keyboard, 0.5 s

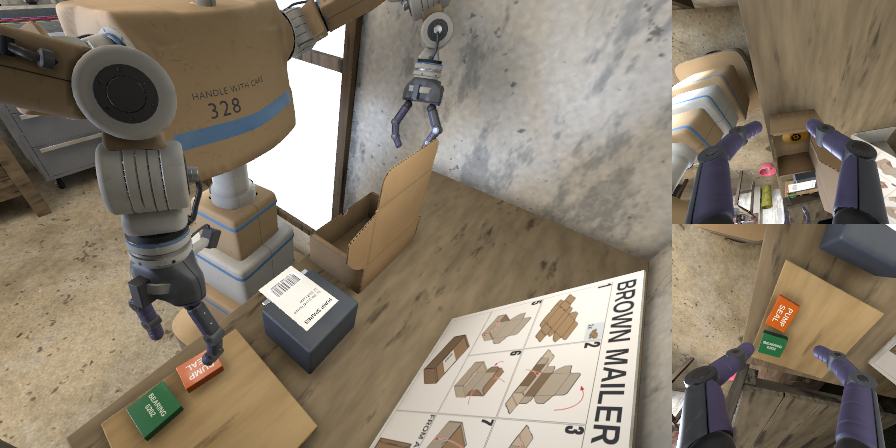R -177 402 211, -5 98 -17, 92 -2 -38, 69, tips 0 -43 146, 0 42 146. L 205 341 703, -6 96 -27, 74 -14 -66, 52, tips 0 35 146, 0 -34 147. Base. Camera 1357, 4 65 76, 100 -7 0

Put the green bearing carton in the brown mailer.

R> a40 s43 i1 e16 j1 L> a1 s1
